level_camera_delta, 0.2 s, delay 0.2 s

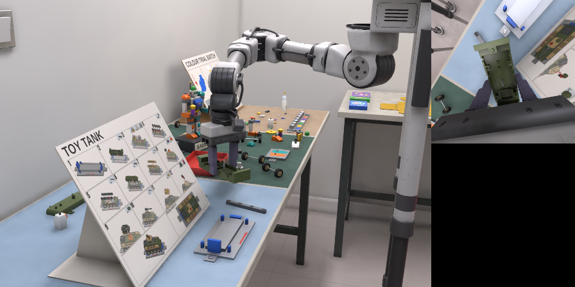R 22 421 1212, 0 100 1, -81 1 -59, 52. Base. Camera 520, 0 28 96, 100 -1 0

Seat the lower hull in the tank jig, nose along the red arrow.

R464499402499563500492
